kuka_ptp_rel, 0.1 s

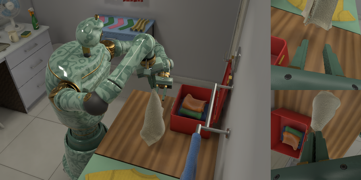R joints 129 28 -72 85 -131 145 68, 515 -129 390, 15 10 -98, -86 -48 -18, 3. L joints 92 49 -80 113 -74 43 -50, 504 32 187, 8 -89 -45, -100 -9 0, 30. Torso joints 213. Base. Camera 752 -948 1026, -29 74 -61, 94 34 -4

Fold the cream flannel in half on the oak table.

R: GRIP(0.6)
L: PTP_REL {A1 0.18, A2 -2.66, A3 0.54, A4 -4.10, A5 1.42, A6 3.37, A7 -4.50}
